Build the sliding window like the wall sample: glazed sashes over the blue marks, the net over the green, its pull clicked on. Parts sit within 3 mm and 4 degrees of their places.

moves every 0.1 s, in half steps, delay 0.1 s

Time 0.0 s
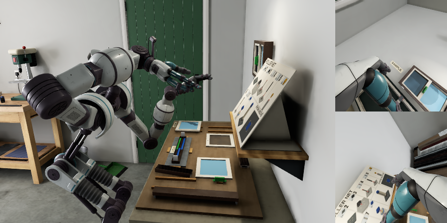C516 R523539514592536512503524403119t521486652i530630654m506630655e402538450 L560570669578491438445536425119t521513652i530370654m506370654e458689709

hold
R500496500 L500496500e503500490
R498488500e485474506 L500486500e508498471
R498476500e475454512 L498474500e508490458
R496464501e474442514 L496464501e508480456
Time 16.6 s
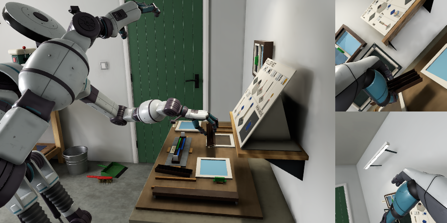C516 R478485499526529592581441496119t521486652i530630654m506630655e410562373 L555625587554583514418548531037t521472653i530415655m506414654e415618657

R534540594477496491500 L486492530520494499500e494486517
R534544594477496491500 L484494529520494499500e494490515
R531542592477496491500 L484490527522494499500e494488515
R529544591477496491500 L481492525522494499500e496488513
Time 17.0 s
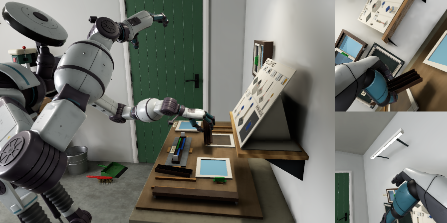C516 R486495520525543587576436510119t521486652i530630654m506630655e427560385 L552622594554579529417544535037t521472653i530415655m506414654e414616660

R527546591477498491500 L481492525520494499500
R525548591477498491500 L481494525520492501500
R523548594475498492500 L481492525522492501500
R523552592475498492500 L479492523522494501500
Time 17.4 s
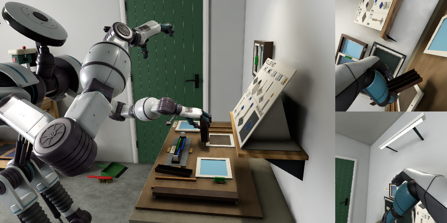C516 R491506540526556579571434524119t521486652i530630654m506630655e441557399 L548621600553573544416539537037t521472653i530415655m506414654e413614662

R521554590474498490500 L479492523522492501500
R519556590474500490500 L479492523523492503500
R515554591473500492500 L479492523523492503500
R515556591473498492500 L477492523523490503500
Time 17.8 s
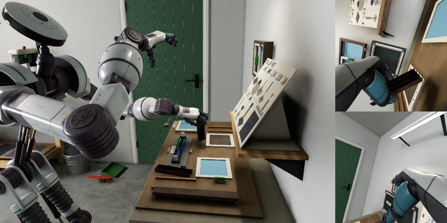C516 R496519560529569566566435538119t521486652i530630654m506630655e453552415 L543618606549564559413531538037t521472653i530415655m506414654e413611664

R513558591473498492500 L475494520523490503500
R511560591473500492500e540462579 L475494520523490503500
R507560590470500490500e536446580 L475492520523490505500t502477494
R505562588470500490500e530448585 L475494520523490505500
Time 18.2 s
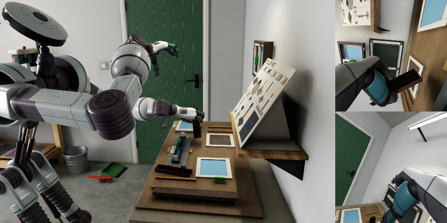C516 R499532579533580551562441552119t521486652i530630654m506630655e461544432 L538617611543554572410523537037t521472653i530415655m506414654e414611665

R505562590470500490500 L475492520523490505500
R505566590470500490500 L472494518523490505500
R501568589471502492500 L472494518523490505500t502476494i499515496
R496568587471502492500 L472494518523488507500
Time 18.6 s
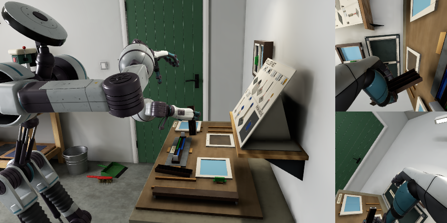C516 R501547598538587532558451565119t521486652i530630654m506630655e467536453 L531615616536542584407514533037t522472653i530415655m506414654e414609665

R492568588468500490500e508446614 L470492516523488507500
R492566584468500490500e497414609 L470494514521488507500
R493560576473502492500e491422606 L472494516521490505500
R495552565477502493500 L476496514519492505500
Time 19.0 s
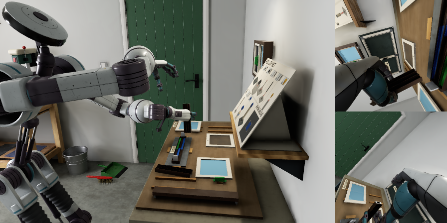C516 R500562616544589510555464575119t521486652i530630654m506630655e467521478 L525613620527528592404505526037t522472653i529414655m506414654e415609665

R495546553481502495500e494498582 L479498509515492504500
R498534541485500496500e495516565 L487496506510494503500
R498526529490500497500e496516545 L492498503507496503500
R498514516494500499500 L494498503505496503500
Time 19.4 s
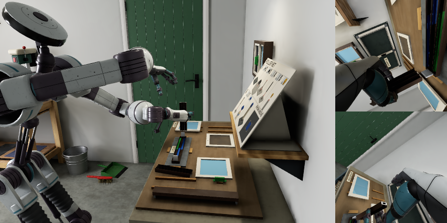C516 R499571626548588497555473579119t521486652i530630654m506630655e466522492 L520612623522519596403499522037t522472653i529414655m506414654e415609665

R497506508 L496498501504498501500
R499502504 L498498500
R500500502500500500500
hold
